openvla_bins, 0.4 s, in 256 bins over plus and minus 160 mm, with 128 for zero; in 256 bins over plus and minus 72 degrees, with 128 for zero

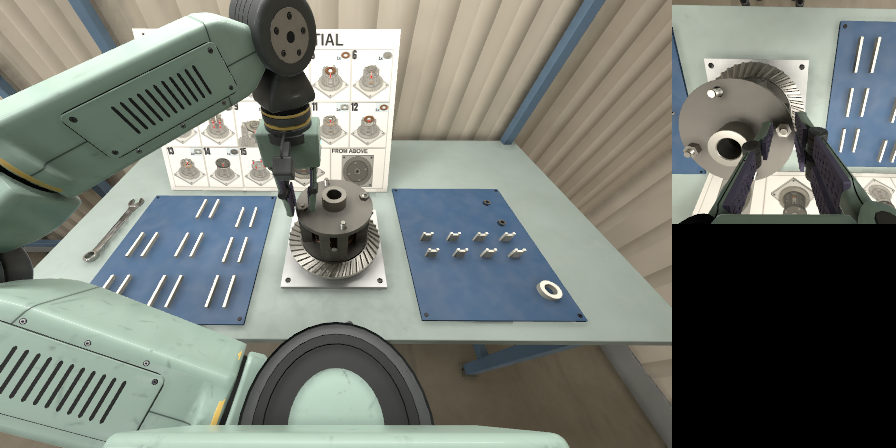R -65 -42 420, 0 64 76, -100 0 0, 27. Base. Head 0 50. Camera 459, 0 -64 -77

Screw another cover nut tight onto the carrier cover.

128 128 128 128 73 63 57 128 128 128 128 128
